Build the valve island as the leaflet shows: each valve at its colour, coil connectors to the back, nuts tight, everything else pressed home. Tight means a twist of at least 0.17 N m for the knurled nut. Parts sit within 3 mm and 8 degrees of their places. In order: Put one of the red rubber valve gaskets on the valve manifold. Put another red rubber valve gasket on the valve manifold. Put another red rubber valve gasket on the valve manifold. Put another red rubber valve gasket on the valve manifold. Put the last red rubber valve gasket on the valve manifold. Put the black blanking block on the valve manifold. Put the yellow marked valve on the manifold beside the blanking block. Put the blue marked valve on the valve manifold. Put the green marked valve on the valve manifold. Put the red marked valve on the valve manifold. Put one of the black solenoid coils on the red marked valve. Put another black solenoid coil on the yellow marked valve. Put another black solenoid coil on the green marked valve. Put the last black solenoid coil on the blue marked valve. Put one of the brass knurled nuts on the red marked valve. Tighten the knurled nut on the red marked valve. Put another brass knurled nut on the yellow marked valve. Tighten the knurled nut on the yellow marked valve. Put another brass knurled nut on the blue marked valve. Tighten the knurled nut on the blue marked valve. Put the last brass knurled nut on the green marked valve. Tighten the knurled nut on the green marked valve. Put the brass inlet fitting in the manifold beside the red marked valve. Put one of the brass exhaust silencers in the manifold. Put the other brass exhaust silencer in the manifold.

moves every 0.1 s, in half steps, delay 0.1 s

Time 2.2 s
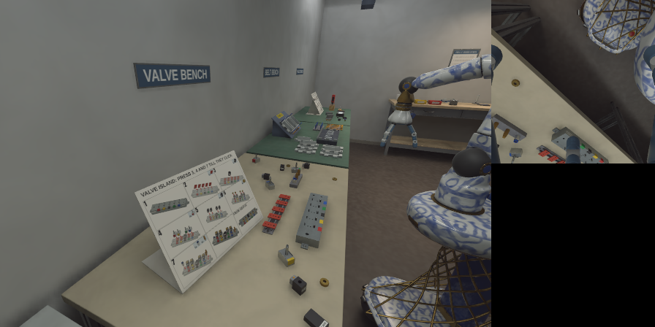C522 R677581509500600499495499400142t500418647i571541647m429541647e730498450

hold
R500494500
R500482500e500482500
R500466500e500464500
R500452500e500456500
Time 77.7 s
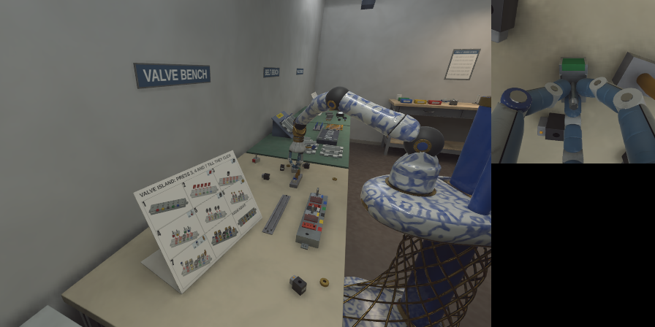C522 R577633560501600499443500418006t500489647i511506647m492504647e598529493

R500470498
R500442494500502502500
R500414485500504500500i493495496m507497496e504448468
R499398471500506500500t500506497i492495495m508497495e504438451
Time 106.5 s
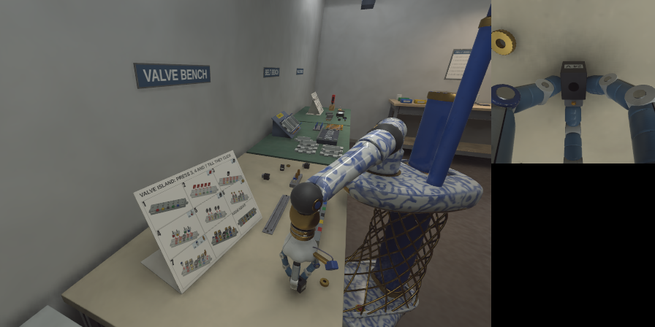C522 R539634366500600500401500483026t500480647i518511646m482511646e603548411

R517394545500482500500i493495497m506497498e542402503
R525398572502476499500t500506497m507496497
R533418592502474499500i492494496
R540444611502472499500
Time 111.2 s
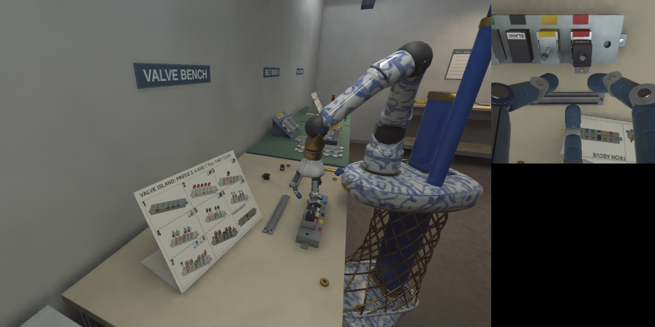C522 R558605430499600500420500440035t500474647i522513646m478512647e623493435

R464498631501498497500e454496543
R466504631e450502543
R466508631e447506541
R466510631e445512542
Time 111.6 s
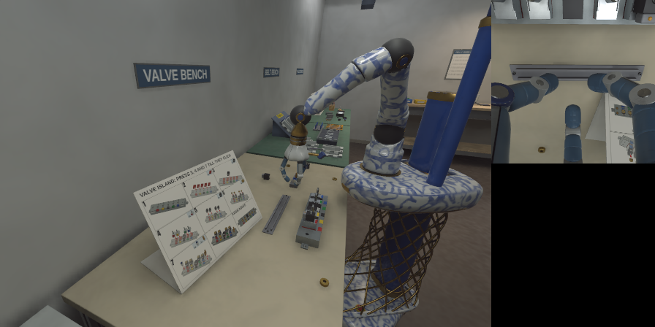C522 R551603456501600500420501440035t500474647i522513646m478512647e615492445

R465514629e442516545
R467516628501498502500e439522549
R465518629e436526552
R468524630e434534557
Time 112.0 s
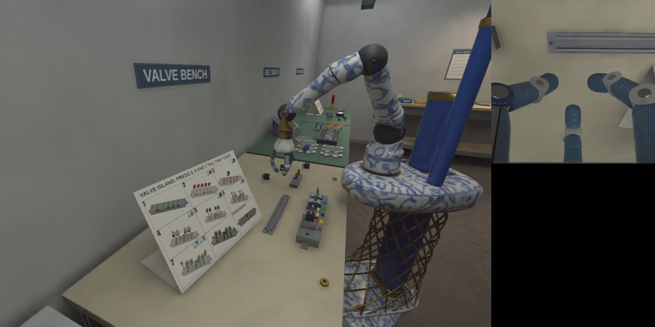C522 R544606484501600500421500439035t500474647i522513646m478512647e602495455

R467528628
R468534623
R468540623
R469550616501498502500
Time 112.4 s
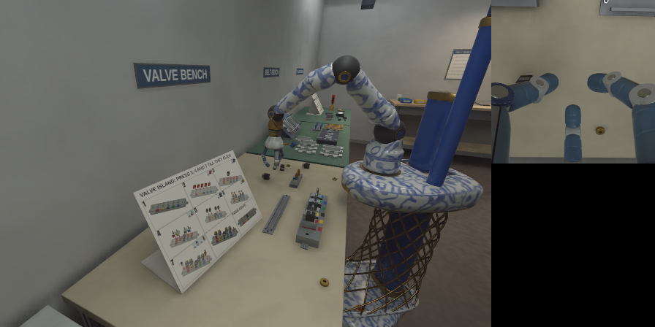C522 R537612512501600500421501439035t500474647i522513646m478512647e587504469

R471560605e450568570
R477562581
R486558548
R493542522
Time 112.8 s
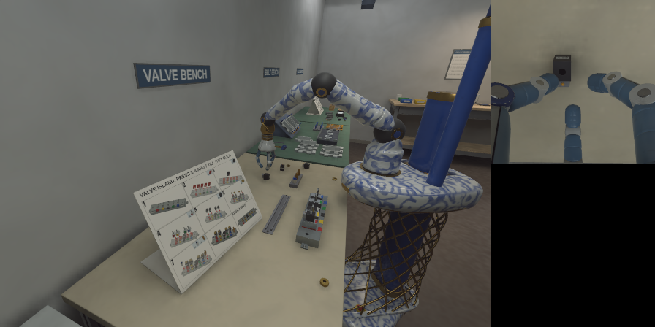C522 R531624534501600499422501438035t500474647i522513646m478512647e577517484

R498520505
hold
hold
hold
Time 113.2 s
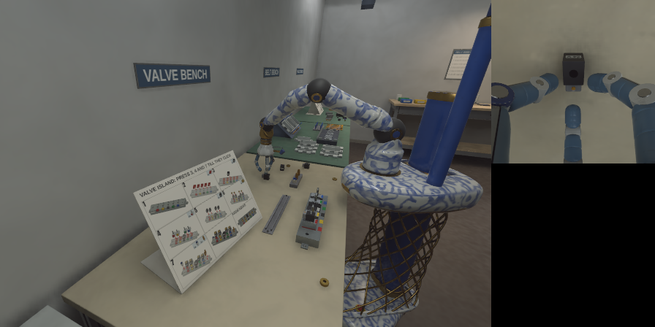C522 R530630537501600500422500438035t500474647i522513646m478512647e575521487

R497506499t500498500i502501500m498501500
R499514498
R500522500
R500526500
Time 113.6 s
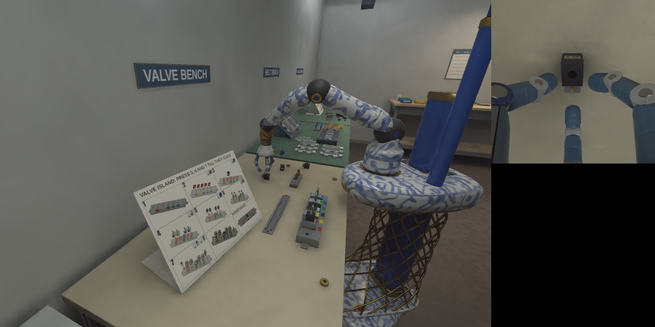C522 R530631536500600500422500438037t500473647i523513646m477513647e574522487

R500522500
R500516500
hold
hold
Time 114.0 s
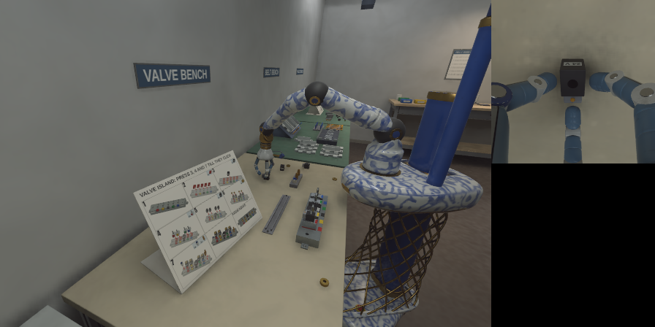C522 R530636537501600500422500438039t500473647i524514646m476513647e573525488

hold
Rt500503500i498499500m503498500
Rt500509500i493496500m505497500
Rt500508500i491495500
Ri496497500m505497500
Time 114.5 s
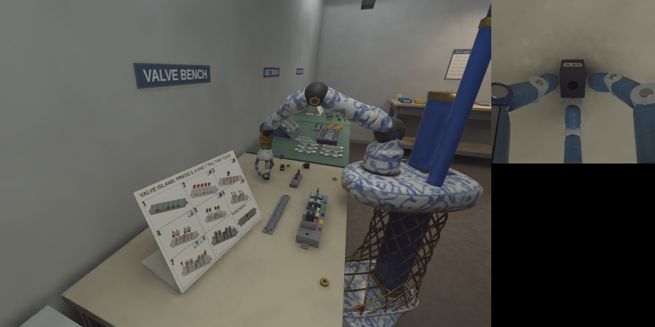C522 R530636537500600500422500438034t500476647i522513647m478512647e573525488

Rt500500499i500500499m505497500
Rt500504498i496497498m503498498
Rt500507497i491494496m507497496
Rt500506498i492495497m504498497
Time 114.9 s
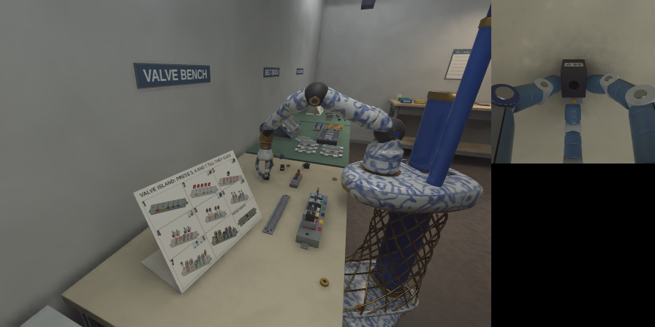C522 R530636537500600500422500438026t500479646i519512647m482510647e573525488

R500496500
R499480498
R500458496i494495497
R506430487e520458473
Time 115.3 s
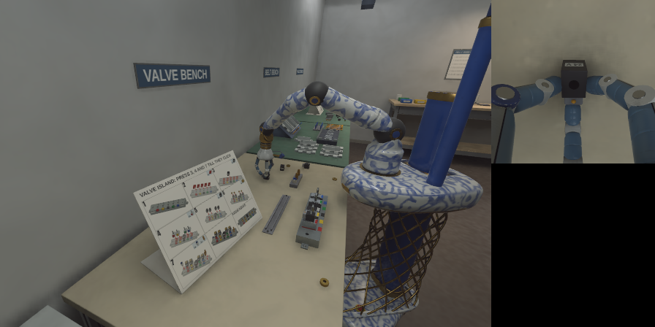C522 R530635536500600500422500438025t500480646i518511646m483510646e574524488

R510408475
R515400454t500506498i493494497m505498498
R522404434501502497500i493493497
R529420414t500507498i492492496m506497498
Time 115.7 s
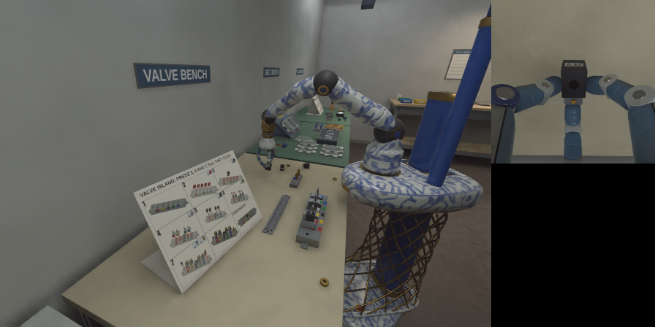C522 R532617531500600500422500438025t500480646i518511646m483510646e580512481

R534442397e559442431
R538468387t500507497e557454431
R540488380e557462436
R539498378499502498500e555468441
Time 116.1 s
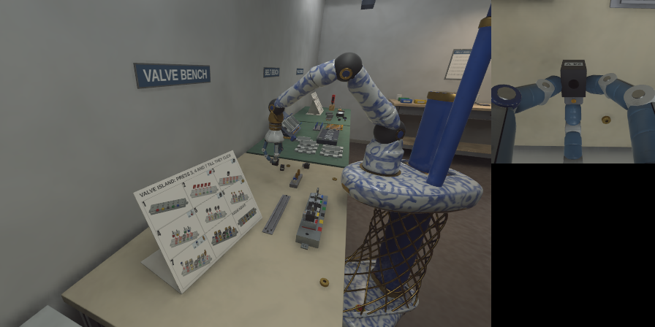C522 R539604510500600501421500439024t500480647i518511647m483509646e593499467

R540500380e554474445
R540502380e554478450
R541504382e553482454
R540506380e552486457
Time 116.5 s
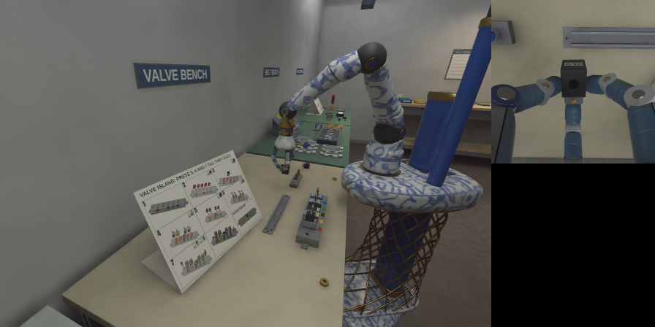C522 R547604485500600501420501440024t500480646i518511647m483510646e605492455

R540506380e550490457
R540506380e548494458
R541508382e545498460
R537512390497502499500e539504462
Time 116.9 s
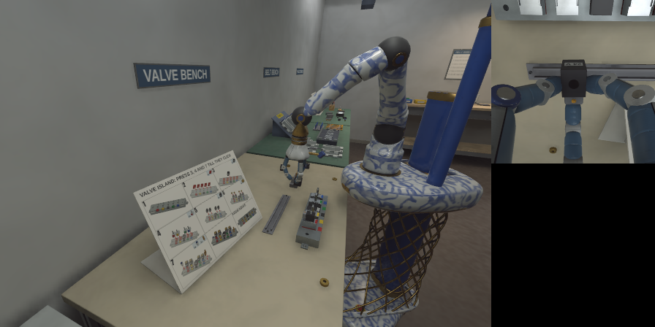C522 R556606459500600501420501440024t500480646i518511647m483510646e616490445

R533514400
R526516422
R519516448
R509512473
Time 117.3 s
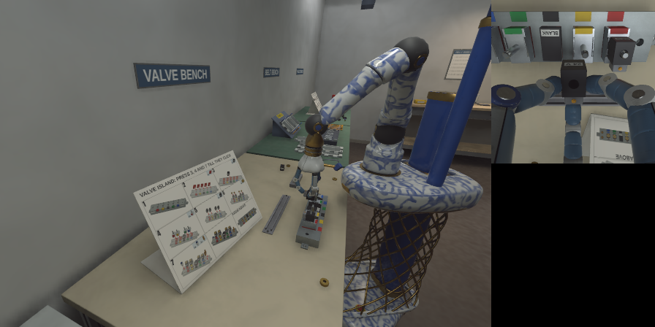C522 R563609438500600501420501440024t500480646i518511647m483510646e623492438

Rm504497498
hold
hold
hold
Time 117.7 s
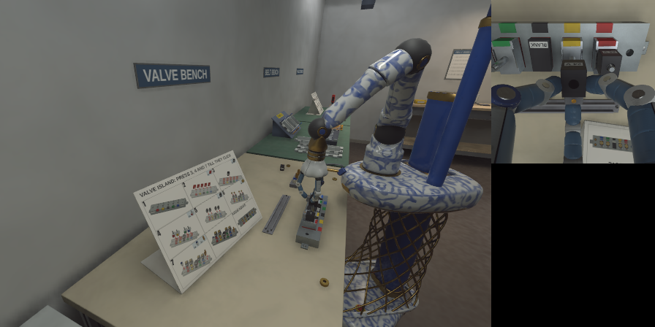C522 R564610435500600501420501440024t500480646i518511647m483509646e624492436

hold
R501500502
R501504504
R501506502
R500508500t501507497m503498498
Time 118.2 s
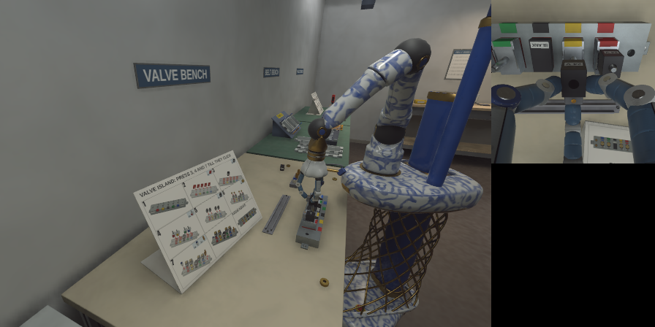C522 R564611435500600500420501440024t500480646i518511647m483509646e623492436

R500510500
R501512502
R501516502
R501522502
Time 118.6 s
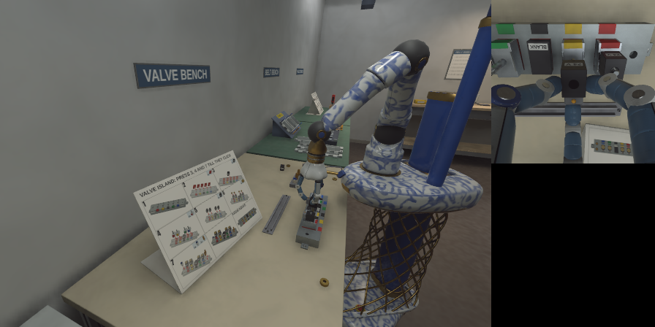C522 R564613435500600500420501440024t500480646i518511647m483510646e622493436

R500526500
R500528500
R500524500
R500520500t501506498i493492496m502499500
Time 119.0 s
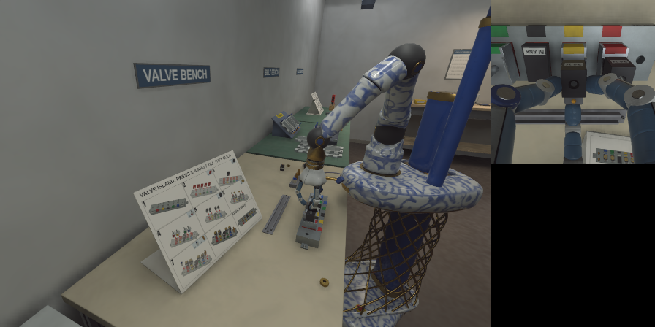C522 R564619435501600501420501440024t500480646i518511647m483510646e619496434

R501512502i494493496m501499500
Rt500505498i494494497
Rm502499499
R500500500t500506497i493493496m503498499
Rt500505498i495494497m502499499
Rt500502500i498498499m501500500
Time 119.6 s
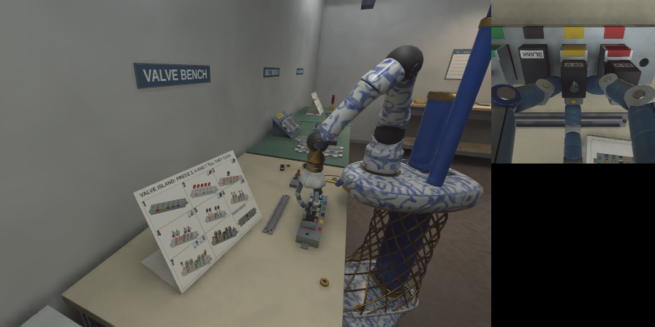C522 R564621435500600500420501440026t500480647i519511647m482510646e617497433

Rt500499500i501500500m499500500
Rt500499500i501501500m498501500
Rt500498500i502501500m498501500
Rt500497500i502501500m497502500
Rt500496500i503501500
R500498500m498501500
Rt500499500
Ri502501500
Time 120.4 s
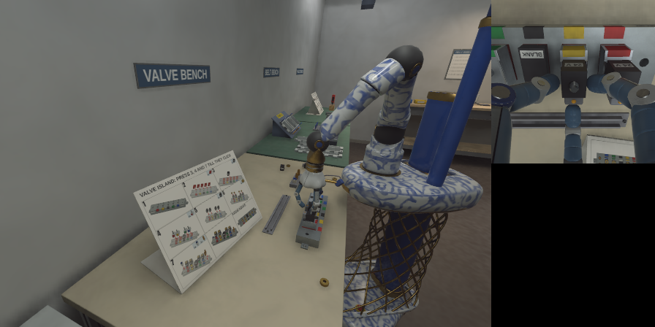C522 R564621435500600500420501440033t500475647i521513646m479512646e617497433

hold
hold
R500496500
R500478500
R500456506t500499500e526480507
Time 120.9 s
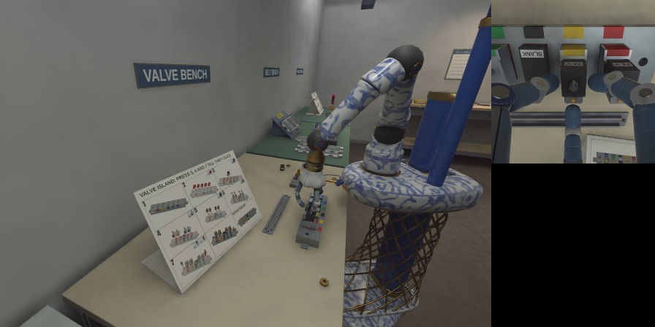C522 R564620435500600500420501440034t500475647i523513646m478512646e618497434

R500438534500508500500i499500500
R498432567500514500500m499501500
R495446600502522499500
R496466624502528499500
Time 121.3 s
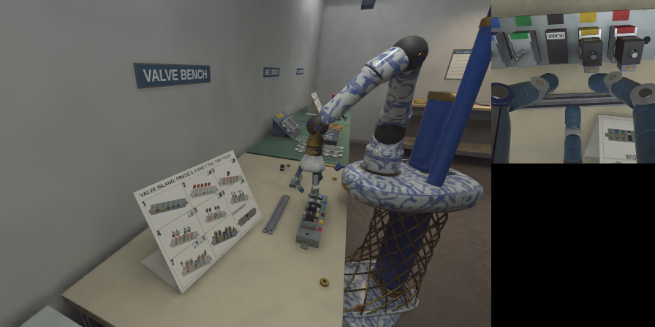C522 R564607445500600500416500446035t500474647i522513646m478512646e623490439

R494486631502534499500e481490541
R496496636502538499500e470498533
R496502636502540499500i501500500e460504530
R495504634502542499500e452510531
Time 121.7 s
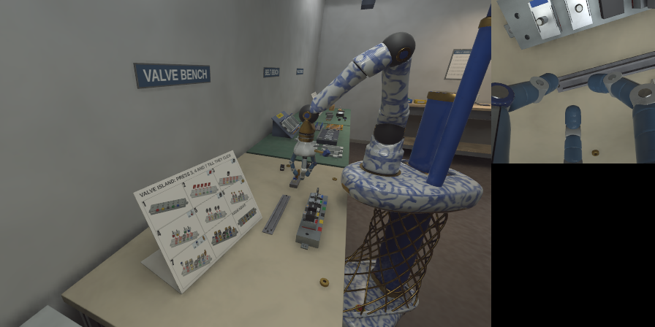C522 R563605473500600500405500469035t500474647i522513646m478513646e620487449

R496506636502546499500e444516532
R496508636502548499500e438522534
R495512634503548501500e434528540
R495514633503548501500e432532547
